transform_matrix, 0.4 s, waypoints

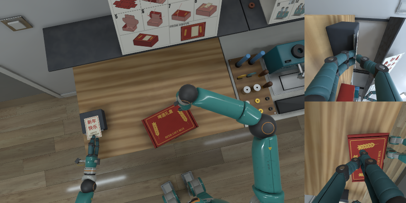R 589 -156 188, -1 0 -100, -100 -1 1, 0, tips 0 16 142, 12 19 157, -12 19 157. L 636 309 82, 88 -45 -14, 13 -4 99, 0, tips 0 8 144, 12 -5 146, -12 -5 146. Base. Camera 496 38 1193, 16 -8 -98, -43 -90 0
right matrix: 0.011 -1.000 -0.011 0.589 -1.000 -0.011 -0.005 -0.156 0.005 0.011 -1.000 0.188; gripper: 0.000; thumb: 0.000 0.016 0.142; index: 0.012 0.019 0.157; middle: -0.012 0.019 0.157
left matrix: 0.456 0.132 0.880 0.636 0.890 -0.042 -0.455 0.309 -0.023 0.990 -0.137 0.082; gripper: 0.000; thumb: 0.000 0.008 0.144; index: 0.012 -0.005 0.146; middle: -0.012 -0.005 0.146
base: 0.000 0.000 0.000

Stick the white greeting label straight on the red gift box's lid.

right matrix: 0.011 -1.000 -0.010 0.589 -1.000 -0.011 -0.005 -0.156 0.005 0.010 -1.000 0.188; thumb: 0.000 0.034 0.126; index: 0.012 0.014 0.157; middle: -0.012 0.013 0.157
left matrix: 0.455 0.154 0.877 0.598 0.890 -0.054 -0.452 0.318 -0.022 0.987 -0.162 0.117; thumb: 0.000 -0.003 0.139; index: 0.012 0.003 0.142; middle: -0.012 0.003 0.142
